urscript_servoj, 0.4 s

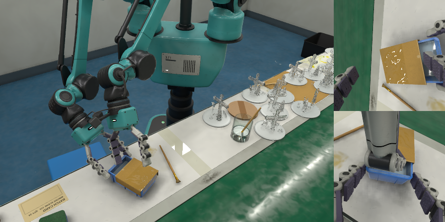R joints 14 72 154 51 81 -84, 680 -132 39, 33 72 -62, 91 -41 0, 86. L joints -30 64 137 -32 73 5, 719 -68 93, 51 29 -81, -36 -79 -51, 116. Torso joints 191. Camera 1197 103 679, -78 -12 -62, -16 99 1
servoj([0.2357, 1.2648, 2.6913, 0.8976, 1.4175, -1.4585]) # right
rq_move(66) # right
servoj([-0.5225, 1.1202, 2.3890, -0.5608, 1.2710, 0.0905]) # left
rq_move(0) # left
set_torso([0.191])

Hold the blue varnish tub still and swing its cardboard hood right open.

servoj([0.2251, 1.2780, 2.6920, 0.8971, 1.4101, -1.4507]) # right
servoj([-0.5233, 1.1290, 2.3964, -0.5588, 1.2707, 0.0885]) # left
